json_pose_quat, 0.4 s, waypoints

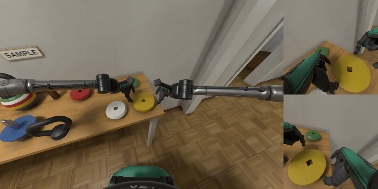R 495 -89 62, 3 34 -94, 100 -9 -1, 42, tips 15 8 124, 15 86 125, 6 43 74, -10 40 66, -21 39 60. L 509 56 63, -4 -34 -94, -100 10 1, 42, tips 15 -8 124, 15 -86 126, 6 -44 74, -10 -40 66, -21 -39 60. Base. Head 0 41. Camera 137 0 495, 66 0 -75, 0 -100 0
{"right": {"position": [0.495, -0.089, 0.062], "rotation": [0.120, -0.729, -0.662, -0.127], "gripper": 0.042, "thumb": [0.015, 0.008, 0.124], "index": [0.015, 0.086, 0.125], "middle": [0.006, 0.043, 0.074], "ring": [-0.010, 0.040, 0.066], "little": [-0.021, 0.039, 0.060]}, "left": {"position": [0.509, 0.056, 0.063], "rotation": [0.133, 0.661, -0.729, 0.115], "gripper": 0.042, "thumb": [0.015, -0.008, 0.124], "index": [0.015, -0.086, 0.126], "middle": [0.006, -0.044, 0.074], "ring": [-0.010, -0.040, 0.066], "little": [-0.021, -0.039, 0.060]}, "base": [0.000, 0.000, 0.000], "head": [0.001, 0.722]}

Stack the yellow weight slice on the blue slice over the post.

{"right": {"position": [0.490, -0.087, 0.054], "thumb": [0.015, 0.007, 0.124], "middle": [0.006, 0.043, 0.075], "ring": [-0.010, 0.040, 0.067]}, "left": {"position": [0.503, 0.063, 0.052], "index": [0.016, -0.087, 0.126], "middle": [0.007, -0.044, 0.074], "ring": [-0.011, -0.040, 0.066]}}
